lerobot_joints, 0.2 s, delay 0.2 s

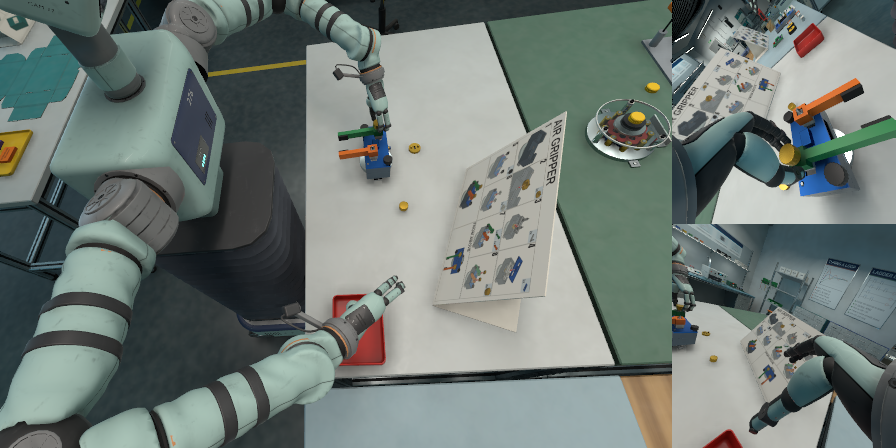R joints 109 105 -141 122 -137 -17 -107, 388 -307 1086, 14 50 -85, 88 32 34, 81, tips 13 -10 103, 18 89 104, 3 90 105. L joints 47 66 -57 105 106 -57 -13, 442 203 987, 0 2 -100, -38 92 2, 32, tips 12 -17 105, 18 -62 105, 4 -62 105. Torso joints 359. Base. Camera 386 -480 1714, -9 46 -88, 99 -3 -12
{"right_j1.pos": 108.7, "right_j2.pos": 105.3, "right_j3.pos": -141.5, "right_j4.pos": 122.5, "right_j5.pos": -137.5, "right_j6.pos": -16.9, "right_j7.pos": -106.9, "right_grip.pos": 100, "right_thumb_x.pos": 12.6, "right_thumb_y.pos": -10.3, "right_thumb_z.pos": 103.3, "right_index_x.pos": 17.8, "right_index_y.pos": 89.0, "right_index_z.pos": 104.3, "right_middle_x.pos": 3.4, "right_middle_y.pos": 89.6, "right_middle_z.pos": 105.3, "left_j1.pos": 47.4, "left_j2.pos": 66.3, "left_j3.pos": -56.6, "left_j4.pos": 105.1, "left_j5.pos": 105.7, "left_j6.pos": -56.6, "left_j7.pos": -12.9, "left_grip.pos": 40, "left_thumb_x.pos": 12.5, "left_thumb_y.pos": -16.8, "left_thumb_z.pos": 104.7, "left_index_x.pos": 17.6, "left_index_y.pos": -61.9, "left_index_z.pos": 105.2, "left_middle_x.pos": 3.6, "left_middle_y.pos": -61.5, "left_middle_z.pos": 105.4, "t1.pos": 358.7, "forward.pos": 0.0, "left.pos": 0.0, "turn_left.pos": 0.0}

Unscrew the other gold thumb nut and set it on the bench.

{"right_j1.pos": 108.8, "right_j2.pos": 105.4, "right_j3.pos": -141.6, "right_j4.pos": 122.5, "right_j5.pos": -137.6, "right_j6.pos": -17.0, "right_j7.pos": -106.8, "right_grip.pos": 100, "right_thumb_x.pos": 12.6, "right_thumb_y.pos": -10.3, "right_thumb_z.pos": 103.3, "right_index_x.pos": 17.8, "right_index_y.pos": 89.0, "right_index_z.pos": 104.3, "right_middle_x.pos": 3.4, "right_middle_y.pos": 89.6, "right_middle_z.pos": 105.3, "left_j1.pos": 55.9, "left_j2.pos": 53.9, "left_j3.pos": -57.8, "left_j4.pos": 82.7, "left_j5.pos": 140.8, "left_j6.pos": -95.7, "left_j7.pos": -57.5, "left_grip.pos": 40, "left_thumb_x.pos": 12.5, "left_thumb_y.pos": -16.6, "left_thumb_z.pos": 104.7, "left_index_x.pos": 17.6, "left_index_y.pos": -61.9, "left_index_z.pos": 105.1, "left_middle_x.pos": 3.6, "left_middle_y.pos": -61.6, "left_middle_z.pos": 105.4, "t1.pos": 358.7, "forward.pos": 0.1, "left.pos": 0.2, "turn_left.pos": 0.0}
